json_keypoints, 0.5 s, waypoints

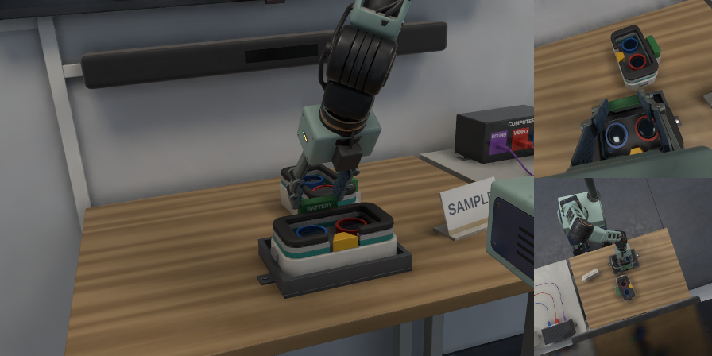R 418 252 104, 59 5 -81, 9 -100 1, 63. Camera -322 452 409, 93 -15 -34, -18 -98 -7
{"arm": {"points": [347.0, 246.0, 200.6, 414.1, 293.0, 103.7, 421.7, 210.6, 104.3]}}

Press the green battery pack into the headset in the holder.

{"arm": {"points": [348.2, 246.3, 177.6, 415.5, 288.8, 80.6, 422.2, 215.9, 80.9]}}
